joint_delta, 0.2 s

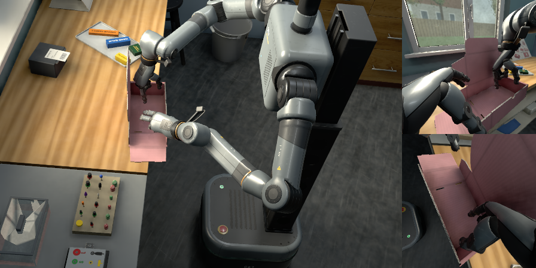R joints 39 47 -53 108 57 -85 25, 498 -139 836, -42 -28 -86, 71 48 -51, 33, tips 20 25 124, 29 106 124, 6 44 75, -13 40 67. L joints 3 59 -47 127 2 -23 82, 463 66 875, 11 -62 -78, -96 15 -26, 96, tips 17 16 121, 29 -106 123, 6 -105 126, -12 -32 90. Torso joints 657. Base. Camera 446 1206 2095, -8 -67 -74, -99 -1 11

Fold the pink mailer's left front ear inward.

R464523495520479552457499t500500500i500500500m500500500r500500499 L425443518522410453513498t500493502i499510502m500503499r497464524 B500500500
